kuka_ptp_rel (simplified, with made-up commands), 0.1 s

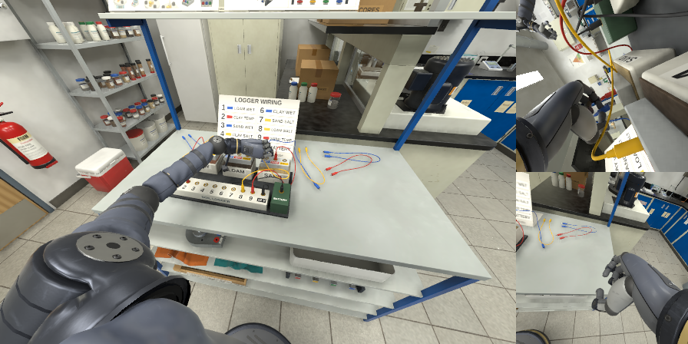R joints 53 64 -18 114 80 -90 43, 500 -300 300, 0 35 -94, 100 0 0, 15, tips 17 26 106, 17 68 108, 6 44 74, -9 40 66, -22 39 60. L joints 35 51 -27 77 127 -46 -152, 678 322 149, 95 -20 -24, 19 98 -4, 0, tips 17 -36 106, 19 -55 108, 7 -45 63, -10 -43 56, -22 -41 51. Torso joints 712. Base. Head 31 42. Camera 122 43 570, 64 38 -67, 52 -86 0

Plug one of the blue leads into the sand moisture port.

R: GRIP(15.2)
L: PTP_REL {A1 -0.33, A2 -0.18, A3 0.17, A4 -0.12, A5 0.03, A6 -0.01, A7 -0.37}
